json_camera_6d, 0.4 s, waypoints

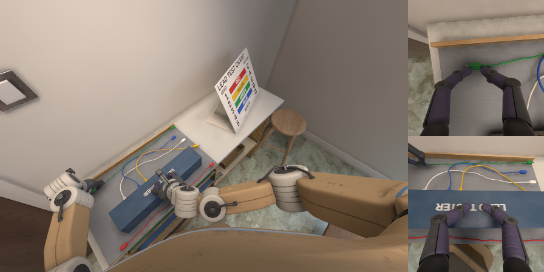R -166 174 651, -51 -1 86, 71 -57 41, 19, tips 0 -18 146, 0 18 147. L -469 233 701, -23 35 91, 73 -55 40, 16, tips 0 17 146, 0 -16 146. Base. Camera 737, 0 -59 -81
{"right": {"position": [-0.166, 0.174, 0.651], "rotation": [-0.481, -0.825, -0.297, 0.714, -0.565, 0.413], "gripper": 0.019, "thumb": [0.000, -0.018, 0.146], "index": [0.000, 0.018, 0.147]}, "left": {"position": [-0.469, 0.233, 0.701], "rotation": [-0.642, -0.756, 0.127, 0.730, -0.553, 0.402], "gripper": 0.016, "thumb": [0.000, 0.017, 0.146], "index": [0.000, -0.016, 0.146]}, "base": [0.000, 0.000, 0.000]}

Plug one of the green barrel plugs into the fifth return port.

{"right": {"position": [-0.164, 0.181, 0.659], "rotation": [-0.491, -0.824, -0.284, 0.713, -0.567, 0.413], "gripper": 0.005, "thumb": [0.000, -0.017, 0.146], "index": [0.000, 0.014, 0.147]}, "left": {"position": [-0.467, 0.244, 0.694], "rotation": [-0.636, -0.761, 0.131, 0.735, -0.545, 0.403], "gripper": 0.001, "thumb": [0.000, 0.009, 0.143], "index": [0.000, -0.005, 0.142]}, "base": [0.000, 0.000, 0.000]}
